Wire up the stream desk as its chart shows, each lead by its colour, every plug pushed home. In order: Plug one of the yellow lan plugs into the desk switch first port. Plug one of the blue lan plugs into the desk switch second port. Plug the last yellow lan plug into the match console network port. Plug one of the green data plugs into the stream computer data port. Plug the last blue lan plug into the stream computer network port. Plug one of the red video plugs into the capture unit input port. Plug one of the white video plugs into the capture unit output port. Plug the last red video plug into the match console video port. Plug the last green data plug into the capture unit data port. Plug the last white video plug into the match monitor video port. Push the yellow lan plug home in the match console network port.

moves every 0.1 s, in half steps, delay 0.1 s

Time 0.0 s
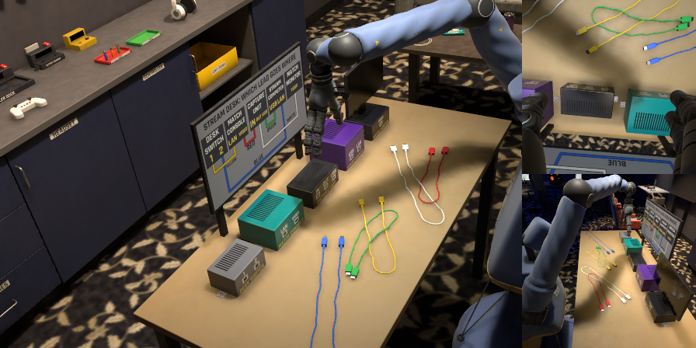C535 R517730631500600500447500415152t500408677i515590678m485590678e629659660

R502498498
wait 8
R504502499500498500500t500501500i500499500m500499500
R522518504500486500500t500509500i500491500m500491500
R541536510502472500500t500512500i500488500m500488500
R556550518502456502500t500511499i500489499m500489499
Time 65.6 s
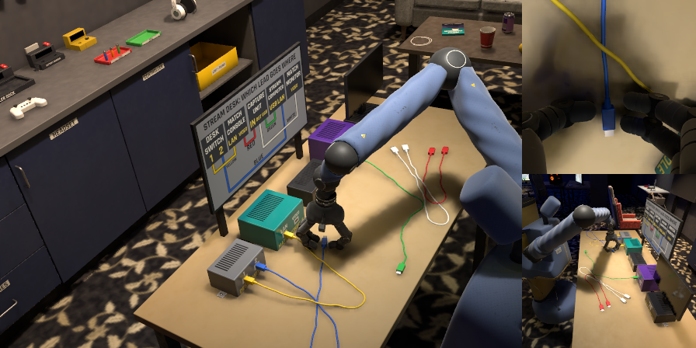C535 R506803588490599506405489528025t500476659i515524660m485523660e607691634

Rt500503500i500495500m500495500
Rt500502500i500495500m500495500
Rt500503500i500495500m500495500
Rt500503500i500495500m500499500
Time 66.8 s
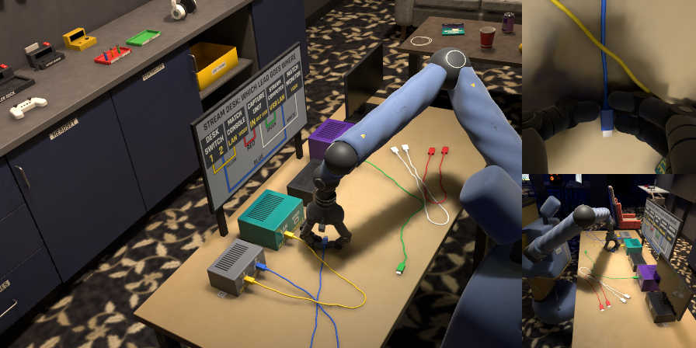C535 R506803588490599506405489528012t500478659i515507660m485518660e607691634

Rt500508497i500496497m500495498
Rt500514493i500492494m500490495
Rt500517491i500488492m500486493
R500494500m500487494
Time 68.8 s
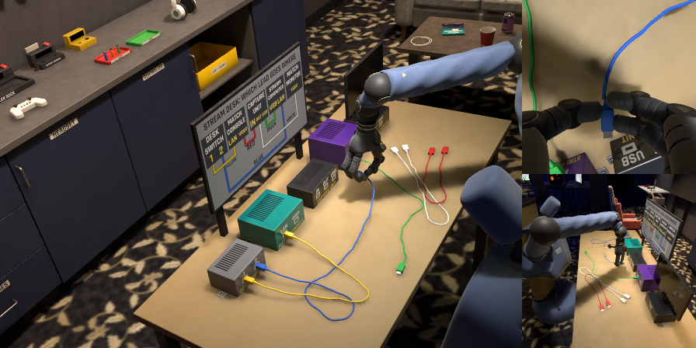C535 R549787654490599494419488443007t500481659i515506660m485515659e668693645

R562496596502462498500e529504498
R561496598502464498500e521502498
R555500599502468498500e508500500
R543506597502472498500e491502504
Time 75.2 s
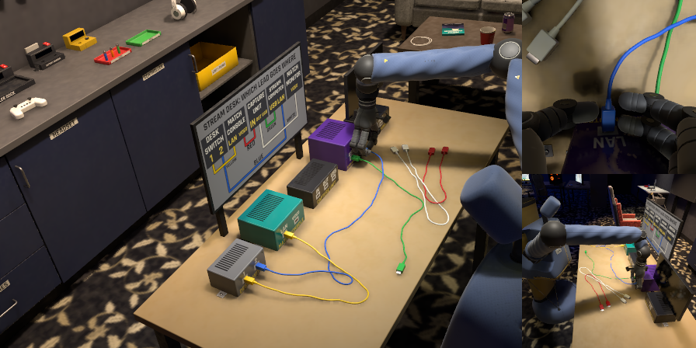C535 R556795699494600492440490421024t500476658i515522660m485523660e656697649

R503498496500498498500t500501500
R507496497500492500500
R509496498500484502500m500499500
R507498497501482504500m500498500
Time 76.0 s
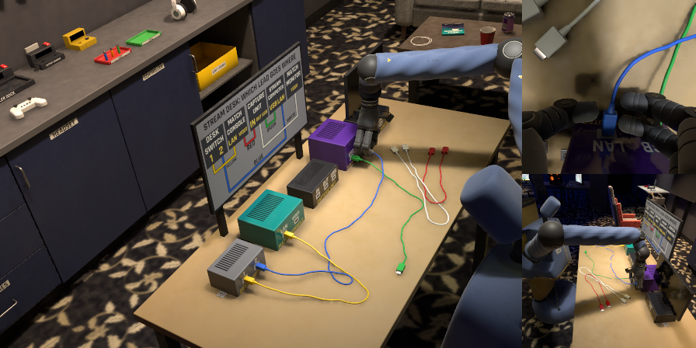C535 R557795699493599491451489414023t500477658i515522660m485522660e658697649

Rt500501500i500498500m500498500
Rt500504500i500495500m500495500
Rt500504500i500495500m500495500
Rt500504500i500495500m500495500
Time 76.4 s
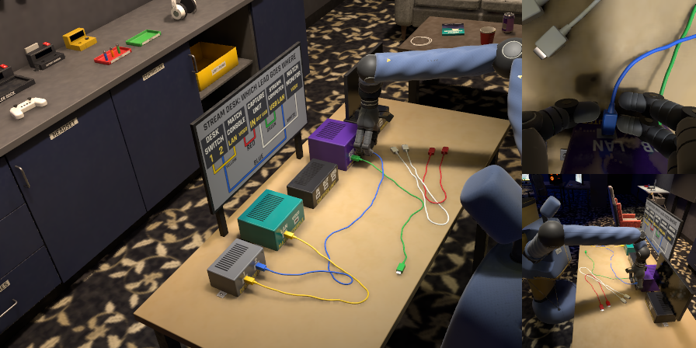C535 R557795699493599491451489414016t500480658i515518660m485519660e658697649

R500498498t500503500i500495500m500501500
Rt500503500i500495500
Rt500503500i500495500
Rt500504500i500495500
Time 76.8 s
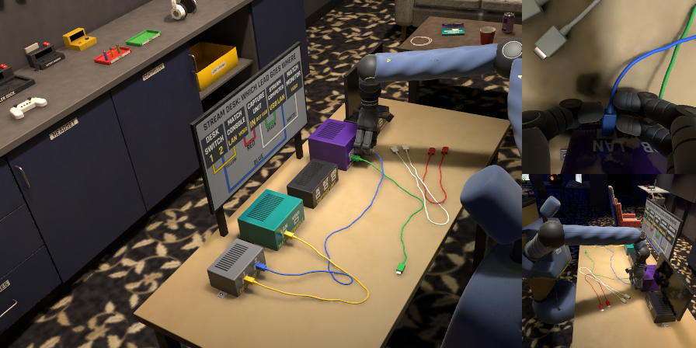C535 R558796699493599491451489414011t500483659i515513660m485520660e658697649

Rt500504500i500495500
Rt500499500i500494500
Ri500497499
Rt500505497i500495496m500496498
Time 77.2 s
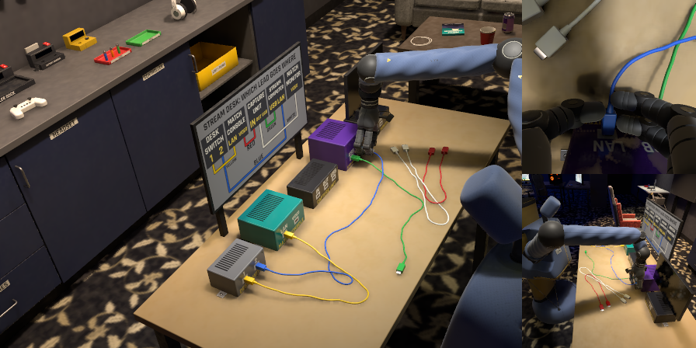C535 R558796699493599491451489414010t500483659i515510662m485520660e658697649

Rt500512494i500491494m500491496
Rt500516490i500487492m500487494
Rt500516490i500487492
R496496497502498502500i500487492
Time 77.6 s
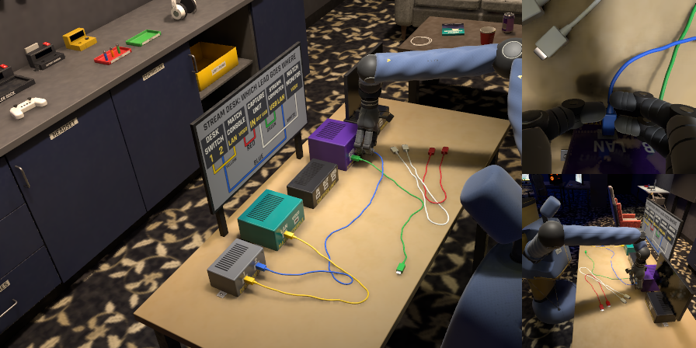C535 R558796699493599491451489414006t500485659i515509661m485517659e658697649

R496496497503498505500
R492496498t500516490i500487492m500488495
R487498501
R485498503
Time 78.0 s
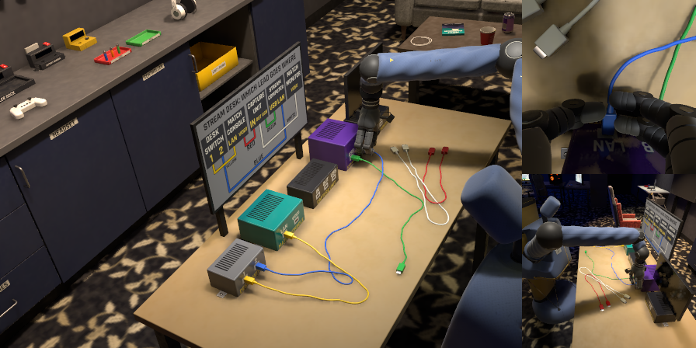C535 R557796699492599492451489414006t500485659i515509660m485517659e660698650

R483498503
R485498503
hold
R489498502
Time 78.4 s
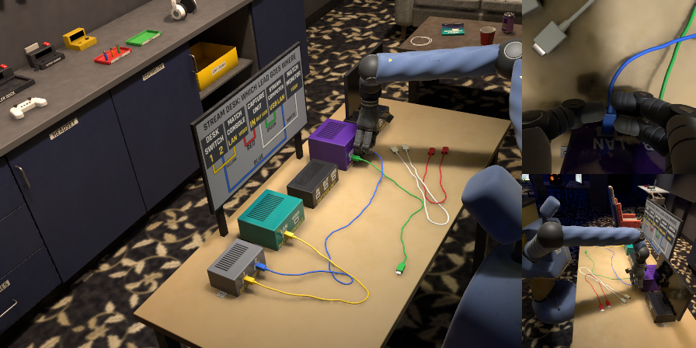C535 R557796700491599492451489414006t500485659i515509660m485517659e659698650

R494498499
hold
R494498499
hold
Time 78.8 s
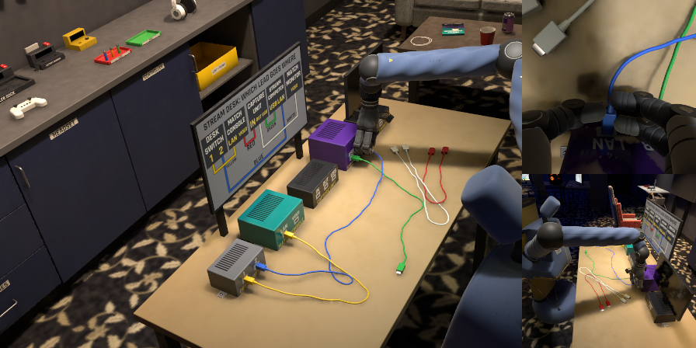C535 R557796699491599492451489414006t500485659i515509660m485517659e659698650

hold
R496496497
R501496496t500509494i500495496m500494497
R501496496t500497498i500508499m500503499
Rt500489501i500511499m500508501
R501496496500498500500t500487502i500515500m500509501
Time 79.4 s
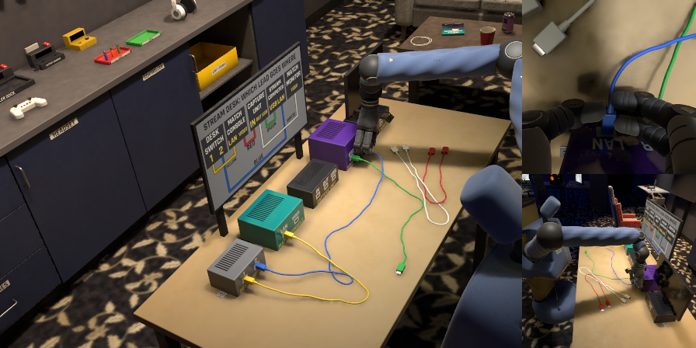C535 R557796699491599492451489413008t500484659i515512660m485517659e660698650

R503492495t500490501
R518472490500500500500t500497499i500506501m500503500
R538454485500504500500e531482486
R558454485500516500500e556486487
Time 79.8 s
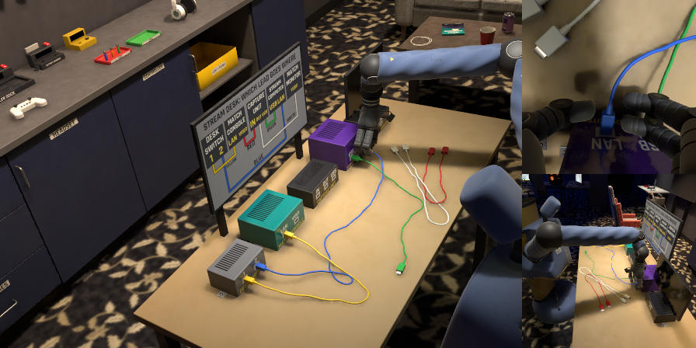C535 R560792698491599492451489413031t500472659i515526660m485526660e665695648

R572466488498530500500e575502493
R586482491498546502500e594520499
R595492493498558502500e608532500
R595496493498564502500e607538498
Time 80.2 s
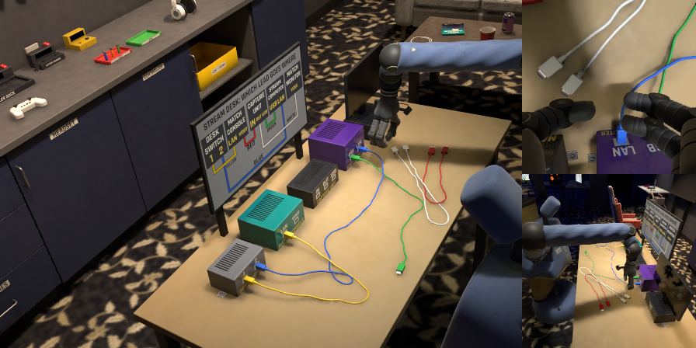C535 R574787696489599494434488426031t500473659i515526660m485526660e680696646

R589496494498564502500e597538494
R585498493498564502500e591540492
R585498493498564502500e588542490
R587500493498562502500e586544487
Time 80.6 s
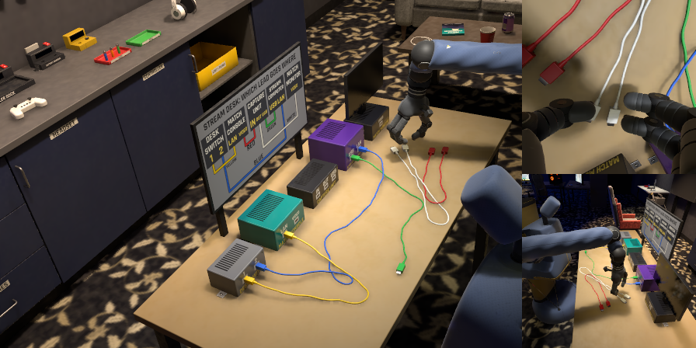C535 R597787695484599500405485473031t500473659i515526660m485526660e709707643

R591506494498562500500e585548485
R591516494500558500500e584548481
R587524493500552500500e577540473
R571526494500536500500e560530476
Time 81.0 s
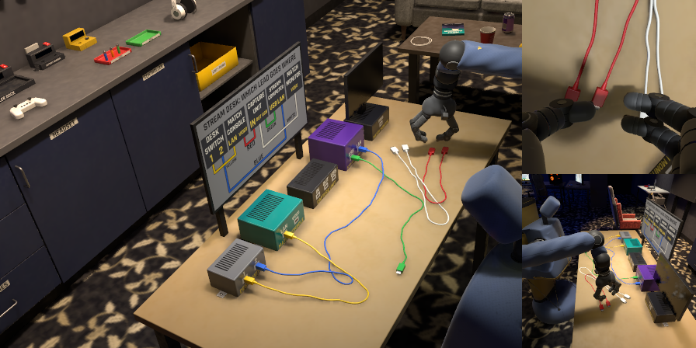C535 R617790694483598506403482518031t500473659i515526660m485526660e728717638

R548522494500520500500e540524484
R523510497500508498500
R507502497500502498500
hold
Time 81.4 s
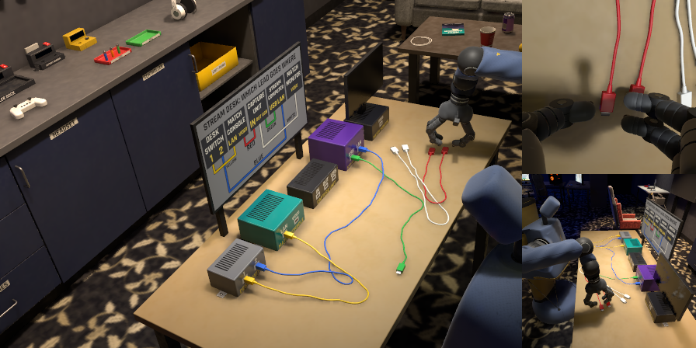C535 R626794694484598509407482531031t500473659i515526660m485526660e734720635

hold
hold
hold
R495516493
R492534490
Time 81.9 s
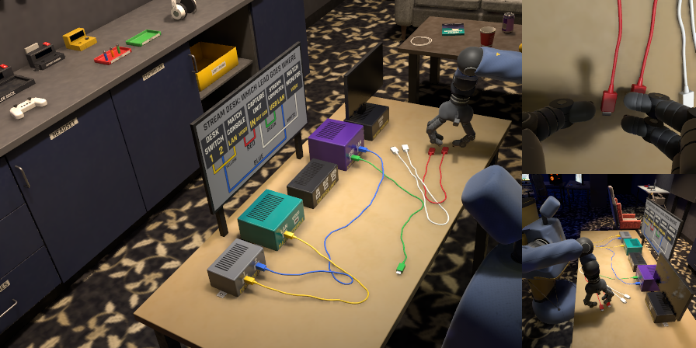C535 R626795694484598509407482532031t500473659i515526660m485526660e734720636

R493536493
R497526495500502500500
R499512496
R499502496502500500500
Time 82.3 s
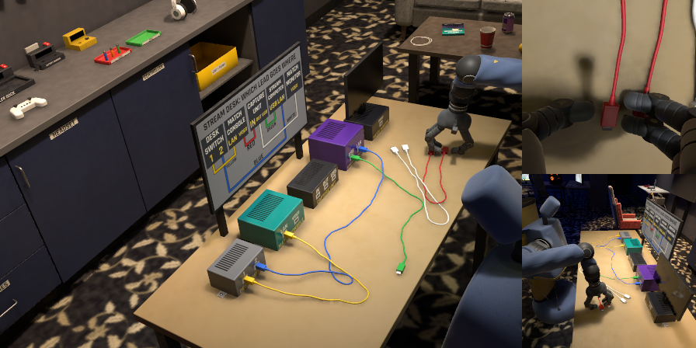C535 R625802693485599508407483532031t500473659i515526660m485526660e734723637

hold
R500496498
Re500498498
hold
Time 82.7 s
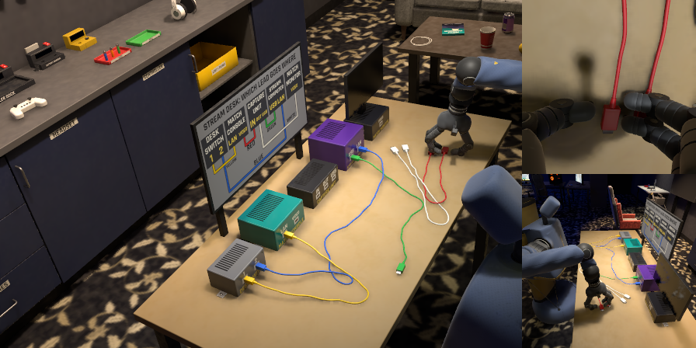C535 R625802692485598509407483532030t500473658i515526660m485526660e734723637

R500498498t500507500i500495500m500495500
R500500498
R500500498i500495500m500495500
Ri500495500m500495500
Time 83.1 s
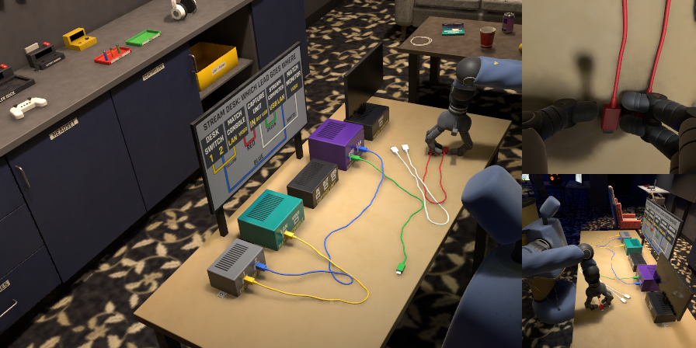C535 R625803693485598509407483532021t500479658i515522660m485522660e734723637

Rt500501500i500495500m500501500
Rt500502500i500495500m500502500
Rt500503500i500495500
Rt500503500i500495500
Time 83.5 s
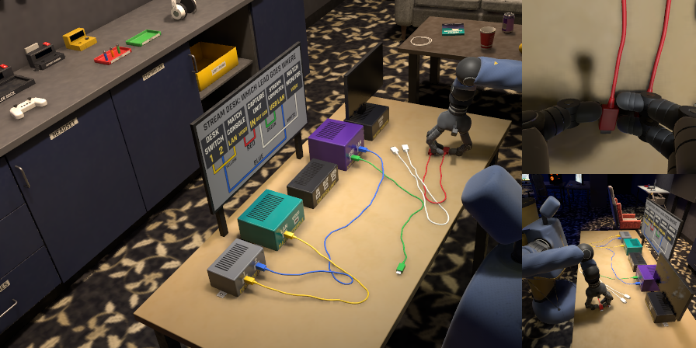C535 R625803693485598509407483532016t500480658i515517660m485521660e734723637

Rt500503500i500495500
Rt500501499i500498498m500498499
Rt500507496i500493496m500492497
Rt500513492i500489493m500488495
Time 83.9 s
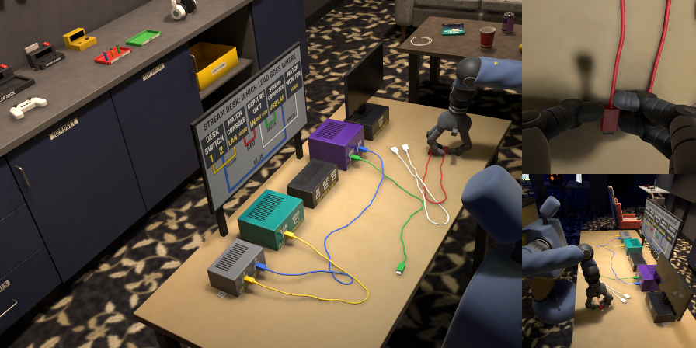C535 R625803693485598509407483532013t500483659i515513661m485522660e734723637

Rt500514491i500488493m500487494
Rt500515491i500487493
R493480494500498500500
R486452489500496500500
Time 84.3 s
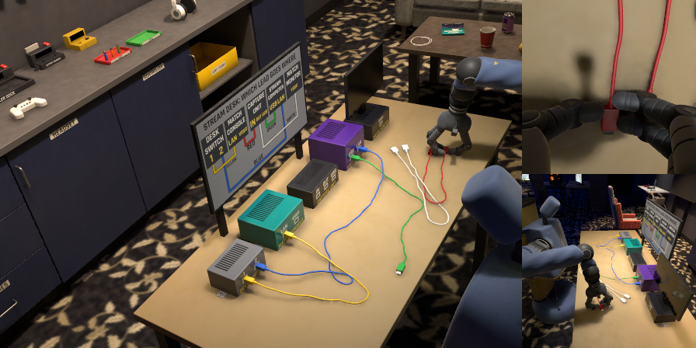C535 R625803692485598509407483532011t500483659i515513660m485520659e734722637

R484448487m500487495
R492470490500498500500
hold
hold
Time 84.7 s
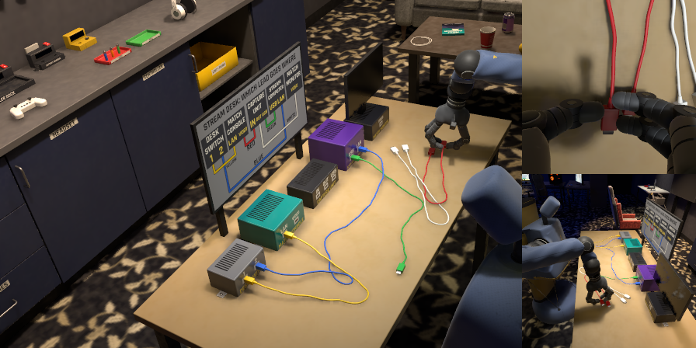C535 R622795691484598509406483530011t500483659i515512660m485520659e732719636

hold
hold
R465466472500488500500e476468499
R427440448500474500500e453440499
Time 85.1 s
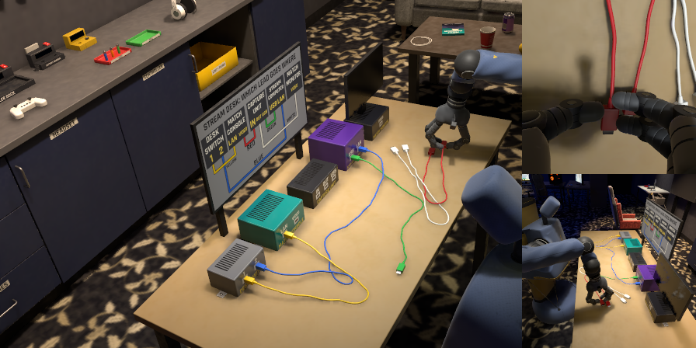C535 R622795690484598508406483529011t500483659i515512660m485520659e730716636

R404452433500466498500e440440504
R400482428500462500500e438460512
R398496428498458502500e438468516
R396498428498456502500e433468517
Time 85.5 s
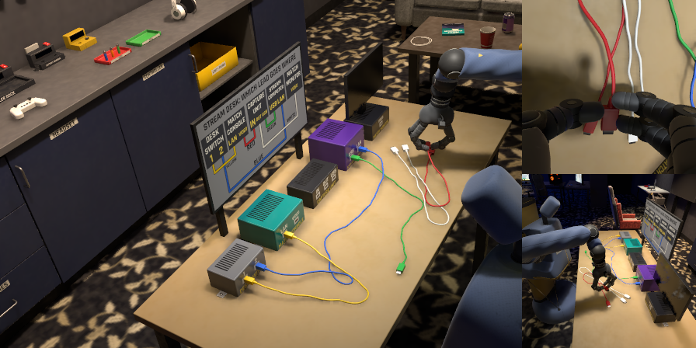C535 R601787676484599504401484503011t500483659i515512660m485520659e716704637

R395498427498452502500e425468515
R395498425498450502500e423472515
R395498425497450504500e420472514
R395498425497450504500e414472511
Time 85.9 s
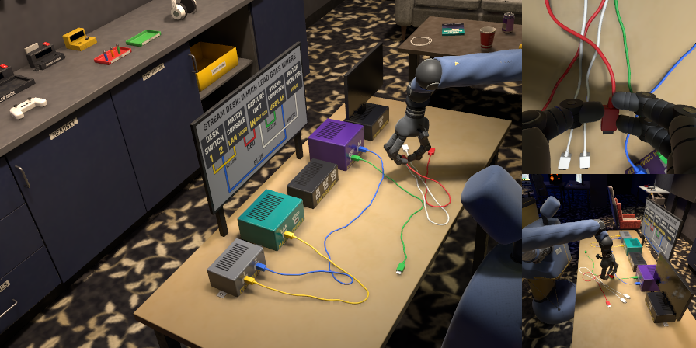C535 R578787660484599498407484468011t500483659i515512660m485520659e696694640

R395498425498450502500e408474510
R395498427498452502500e403478506
R395498427497454504500e401480504
R395498427499456504500e398482501
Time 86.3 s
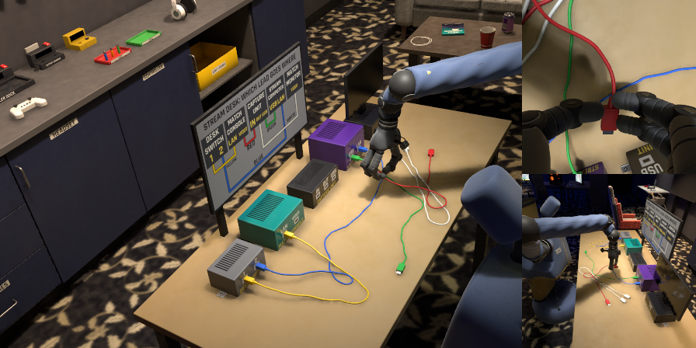C535 R557787647486599492422484440011t500483659i515512660m485520659e679689640

R392500429500460502500e390484498
R392506439498464502500e389492495
R399520467498472502500e396504501
R413530496500480502500e409514506
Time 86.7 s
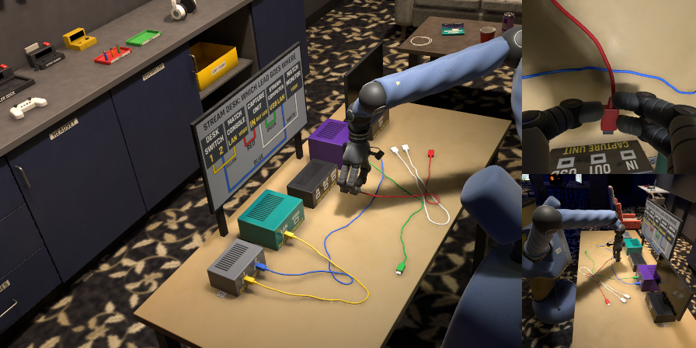C535 R531788631490599487446483417011t500483659i515512660m485520659e648684638

R434530511499488504500e435518509
R458524516e461520510
R482510510e483514511
Re496508507
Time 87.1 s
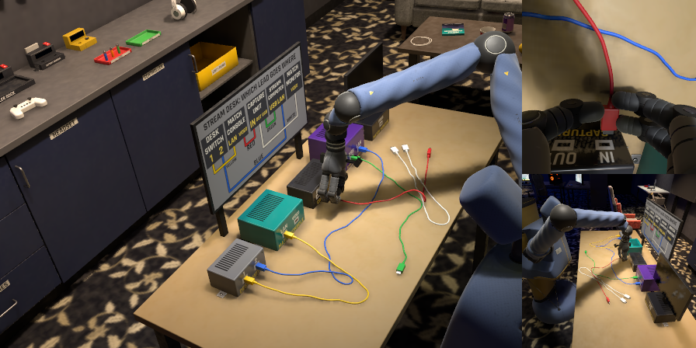C535 R519795634490598485453483414011t500483659i515512660m485520659e637686639

R498496498
hold
hold
hold
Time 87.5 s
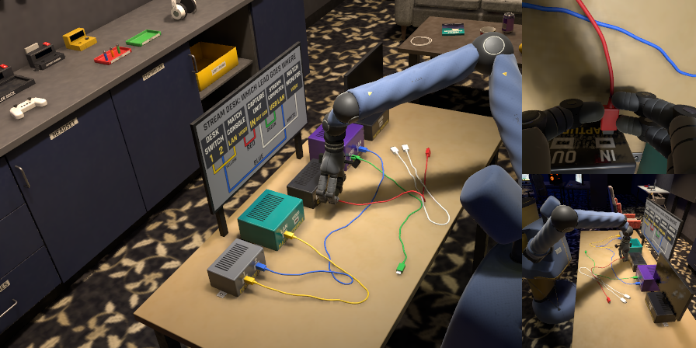C535 R518795634490598486453482414011t500483659i515512660m485520659e638686640

hold
hold
hold
hold
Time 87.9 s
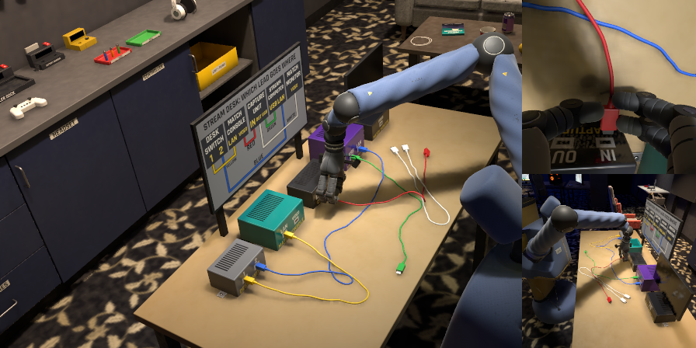C535 R518795634489598486453482414011t500483659i515512660m485520659e638686640

hold
hold
hold
hold
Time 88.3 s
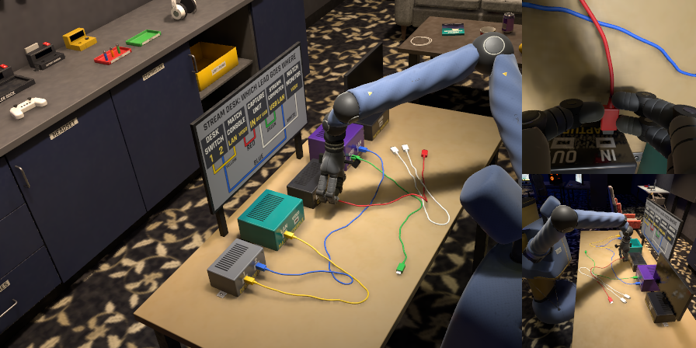C535 R518795634489598486453482414011t500483659i515512660m485520659e638686640

hold
hold
R498498500502502498500
R494496501505506495500
R490496500506510493500
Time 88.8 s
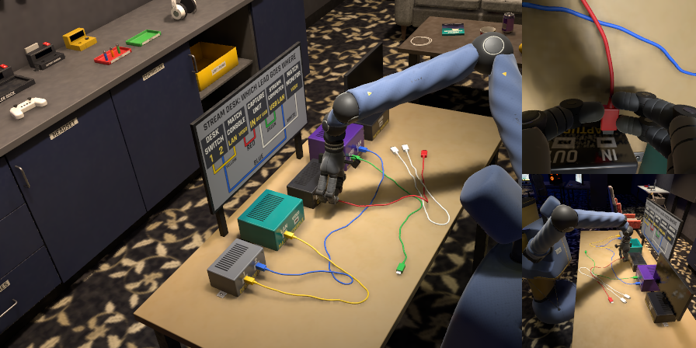C535 R518795634491599487450484415011t500483659i515512660m485520659e636685639

R488498500507510493500
R491498502505508495500
R492496500502504498500
R491498502
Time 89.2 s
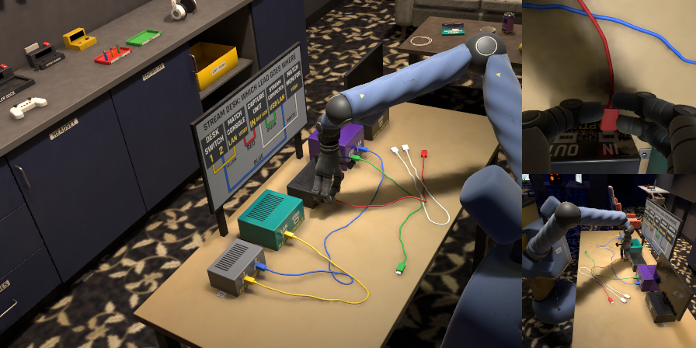C535 R516795635493599491445489417011t500483659i515512660m485520659e631684636

R491498502
R491498502
R491496504
R489496506
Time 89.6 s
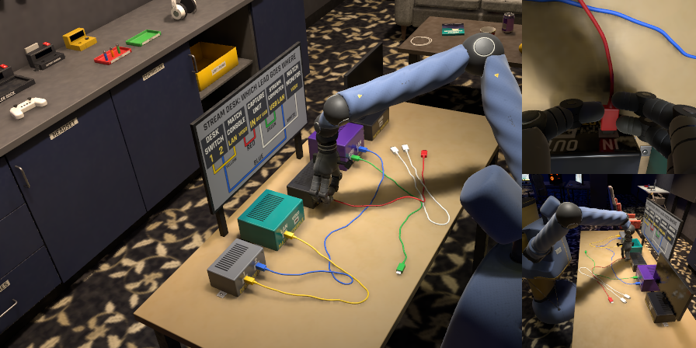C535 R514795636493599491445489417010t500483659i515512660m485520659e630684636

R489498506
R487500505
R484500507
R486500507
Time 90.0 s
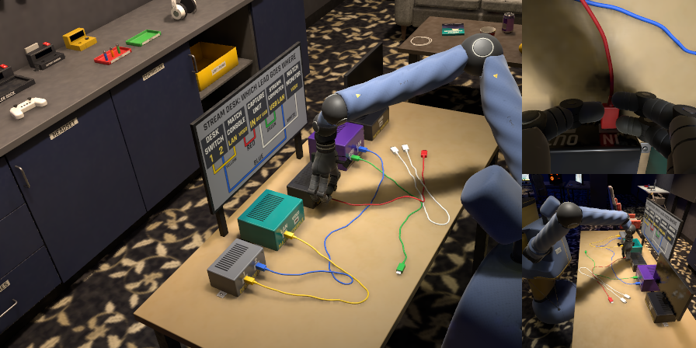C535 R513794637493599491445489417010t500483659i515512660m485519659e629685636

hold
R496500501
R498500498
R503500495
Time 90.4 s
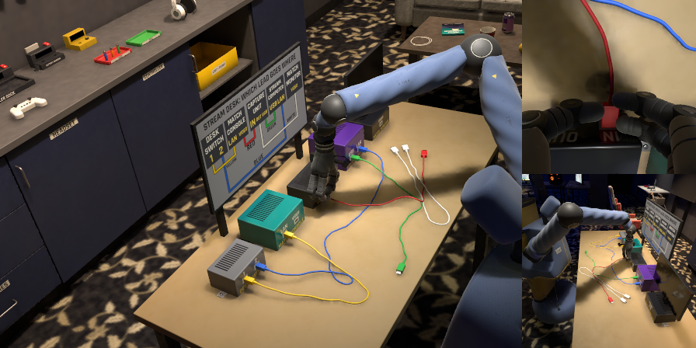C535 R512795637493599491445489417011t500483659i515513661m485519659e628685636

hold
R503498495
hold
hold
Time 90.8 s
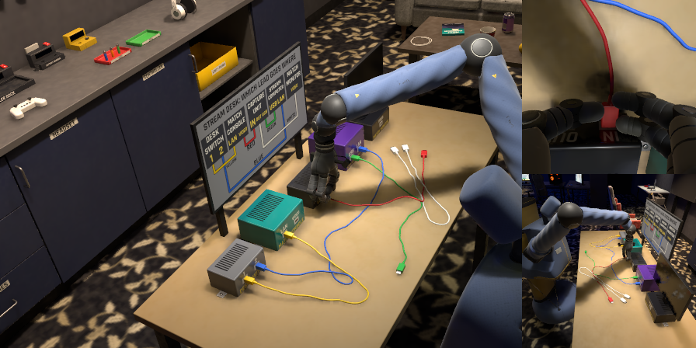C535 R512794637493599491445489417011t500483659i515513661m485519659e629685636

R501500496t500510494i500492495m500492497
R500500498t500502499i500498499m500498499
Rt500499500i500501500m500501500
R500498498t500497500i500503500m500503500
Rt500496500i500504500m500504500
R503494496t500493500i500509500m500507501
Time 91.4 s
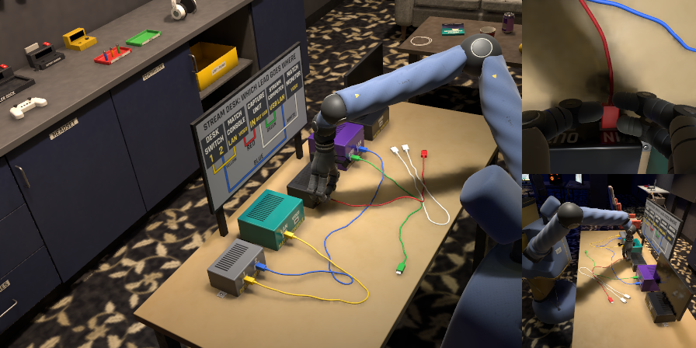C535 R513794637493599491445489417014t500481659i515514661m485521659e628685636

R517476497t500492500i500512500m500508501
R535458501i500510499m500504500e537480489
R560460525500508500500i500505499m500500501e562484498
R577474551500516500500m500498500e579500514
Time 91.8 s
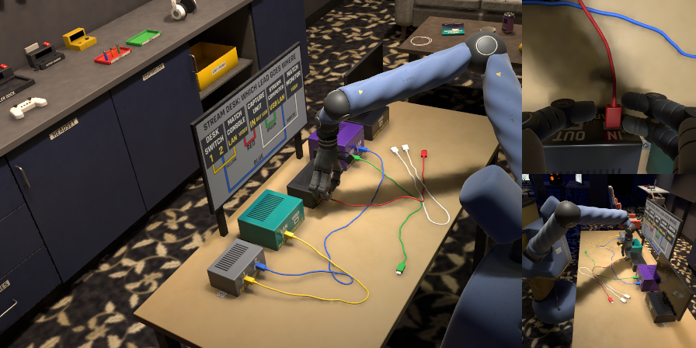C535 R518789638493599491445489418032t500473659i515526660m485528660e637682635

R585486571498524502500e585512522
R585496575498528500500e583518521
R583496574500530500500e579520520
R583496574500532500500e580522519
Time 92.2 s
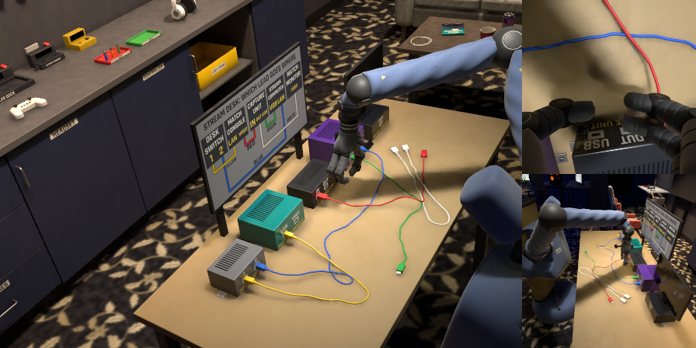C535 R537787654490599492430487430032t500472659i515526660m485526660e657685640

R584496577502534500500e578522516
R582498576502536500500e577524514
R583496574500538500500e574524509
R583496574502536500500e570526506
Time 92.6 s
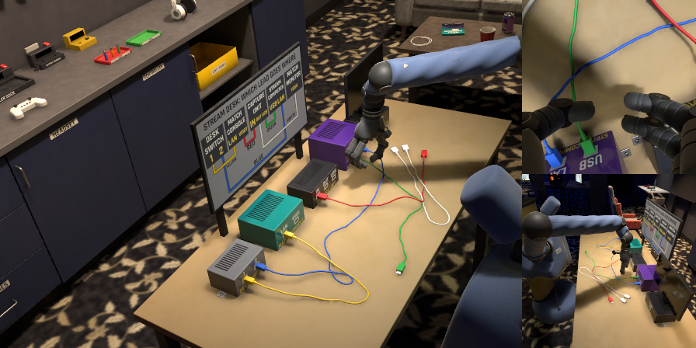C535 R556787671486599494414485451032t500472659i515526660m485526660e675690642

R585496575502534500500e568526506
R583498574502534500500e564526505
R582502576502532500500e558528504
R579508573502528500500e552530505
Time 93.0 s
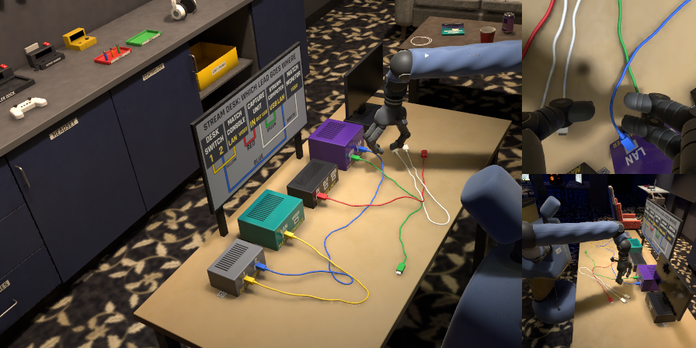C535 R573787686484599498405484472032t500472659i515526660m485526660e687694643

R571518564502524500500e545530507
R560524553502518500500e535528509
R545524540502510498500
R529518526502506498500
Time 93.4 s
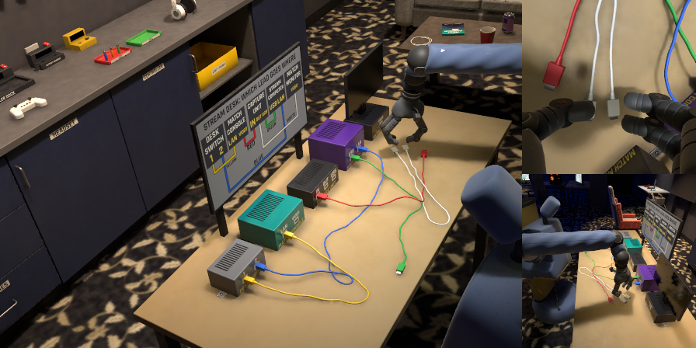C535 R589791701482598501402483490032t500472659i515526660m485526660e698700644

R514508511
R504500503
R500496498
hold
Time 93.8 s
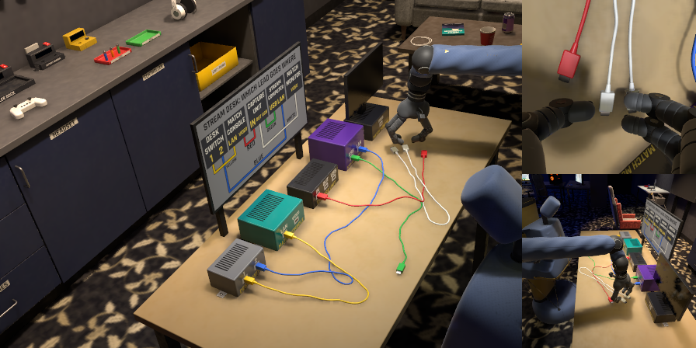C535 R593794705483599502402483493032t500472659i515526660m485526660e700703644

R499500496t500501499
R500516492502496500500t500501500i500499500m500499500e510526512
R502534488502492502500e520548522
R504538491e516542520
